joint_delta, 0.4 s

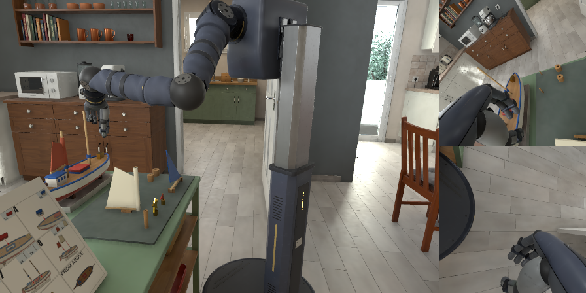R joints -14 9 -1 36 -1 -20 2, 88 -339 577, -56 -15 -81, 83 -6 -56, 31, tips 15 24 124, 21 70 125, 4 70 125, -12 70 122, -28 73 110. L joints -36 42 45 105 84 -67 -50, 330 511 1048, 8 -3 -100, -90 43 -8, 22, tips 15 -28 125, 24 -65 125, 6 -65 126, -10 -40 66, -21 -39 60. Torso joints 908. Base. Camera -662 956 1286, 67 -69 -27, -72 -70 1

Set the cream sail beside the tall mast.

R500500500500499500500501t500500500i500500500m500500500r500501500l500500500 L485471443448554463275500t500500500m500500500r500500500l500500499 B500500500
